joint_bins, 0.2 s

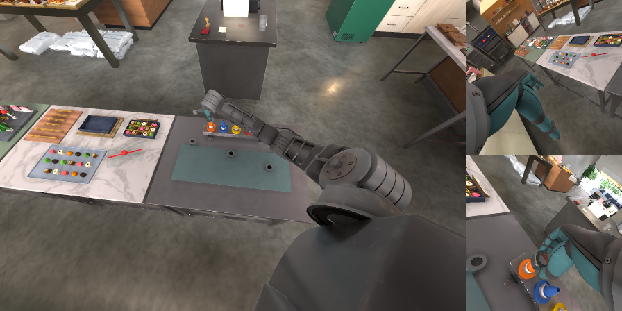R joints 23 35 -7 79 11 -71 41, 615 -508 154, 0 0 -100, 77 -64 0, 38, tips 15 19 124, 24 72 125, 7 73 125, -11 42 56. L joints 50 50 -26 114 51 -98 35, 553 292 437, 0 0 -100, -100 0 0, 96, tips 15 12 123, 21 -106 124, 4 -106 125, -13 -107 122. Torso joints 497. Base. Head -60 62. Camera 193 -56 819, 24 -41 -88, -86 -50 0

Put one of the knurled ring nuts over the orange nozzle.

130 127 127 117 129 137 124 63 128 128 128 128 128 128 128 128 128 128 128 128 128 128 128 128 128 128 128 255 128 128 128 128 128 128 128 128 128 128 128 128 128 128 128 128 128 128
